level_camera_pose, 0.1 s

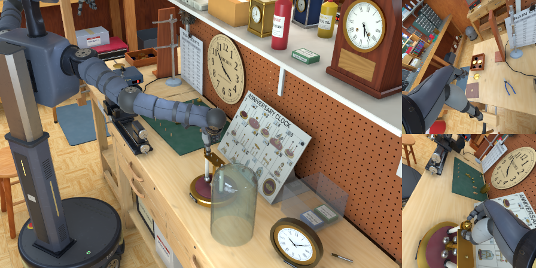R 27 933 1348, 0 100 0, -11 0 99, 16, tips 15 25 124, 15 68 125, 7 43 74, -10 41 66, -22 39 60. L -582 654 2196, 0 100 0, -48 0 -88, 96, tips 15 12 123, 21 -106 124, 4 -106 125, -13 -107 122, -28 -104 102. Base. Camera 1111, 0 54 84, 100 0 0
R507733587500600500489500599016t500500500i500500500m500500500r500500500l500500500 L354664799500600500452500412096t500500500i500500500m500500500r500500500l500500500 B500500500

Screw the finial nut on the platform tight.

R507733587500600500489500599008t500505500i500495500 L355664799
